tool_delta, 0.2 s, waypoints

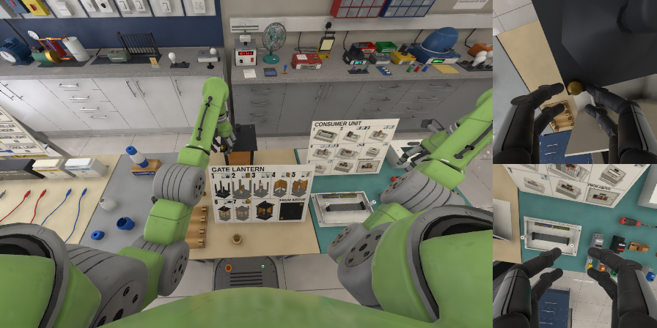R 588 487 323, -1 100 0, 97 0 23, 39, tips 18 -27 147, 18 28 146, -18 28 146, -18 -28 146. L -105 556 453, -2 99 -10, 97 0 -26, 33, tips 18 25 147, 18 -24 147, -18 -24 147, -18 24 147. Base. Head -2 56. Camera 800, 0 83 56, 100 0 0

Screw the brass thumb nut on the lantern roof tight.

R500500500500500500501m500500500r500501500 L500502503499500486501t500501500m500500500r500500500 B500500500
